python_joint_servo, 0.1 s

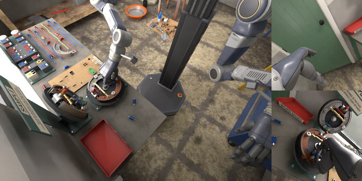R joints 59 59 -108 110 20 -72 73, 463 -183 47, 0 0 -100, 99 -14 0, 0, tips 17 35 105, 19 56 107, 7 43 71, -10 40 63, -21 39 57. L joints 58 17 -12 114 39 -86 -32, 442 404 164, 29 0 -96, -96 0 -29, 96, tips 15 12 123, 21 -106 124, 4 -106 125, -13 -107 122, -28 -104 102. Torso joints 602. Base. Camera 700 138 640, -40 -27 -88, -59 81 2
right.servo_j([1.031, 1.036, -1.886, 1.922, 0.342, -1.254, 1.269])
right.gripper.move(0.000)
right.move_thumb(0.017, 0.035, 0.105)
right.move_index(0.019, 0.056, 0.107)
right.move_middle(0.007, 0.043, 0.071)
right.move_ring(-0.010, 0.040, 0.063)
right.move_little(-0.021, 0.039, 0.057)
left.servo_j([1.007, 0.298, -0.202, 1.982, 0.674, -1.500, -0.555])
left.gripper.move(0.096)
left.move_thumb(0.015, 0.012, 0.123)
left.move_index(0.021, -0.106, 0.124)
left.move_middle(0.004, -0.106, 0.125)
left.move_ring(-0.013, -0.107, 0.122)
left.move_little(-0.028, -0.104, 0.102)
torso.move(0.602)
base.move(0.000, 0.000, 0.000)

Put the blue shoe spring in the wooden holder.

right.servo_j([1.028, 1.045, -1.881, 1.930, 0.352, -1.261, 1.272])
right.move_thumb(0.019, 0.041, 0.103)
right.move_index(0.019, 0.051, 0.105)
right.move_middle(0.007, 0.043, 0.068)
right.move_ring(-0.010, 0.040, 0.060)
right.move_little(-0.020, 0.040, 0.055)
left.servo_j([1.007, 0.295, -0.202, 1.980, 0.673, -1.497, -0.558])
torso.move(0.603)
